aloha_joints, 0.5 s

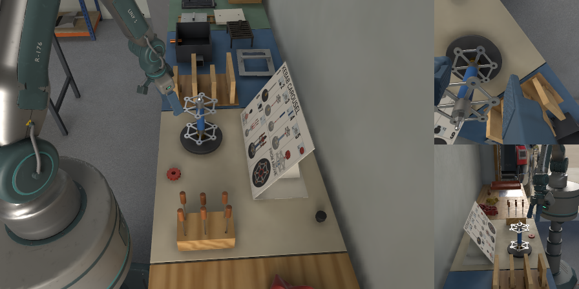R joints -39 34 122 17 8 12, 427 337 231, 19 21 -96, -19 97 17, 66. Torso joints 375. Base. Camera 221 -485 944, 29 59 -75, 90 -43 1
[-0.685, 0.592, 2.131, 0.301, 0.139, 0.214, 0.73, 0.375, 0.000, 0.000, 0.000]

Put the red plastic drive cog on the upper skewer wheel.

[-0.859, 0.733, 2.426, 0.471, -0.424, 0.399, 0.73, 0.375, 0.000, 0.000, 0.000]
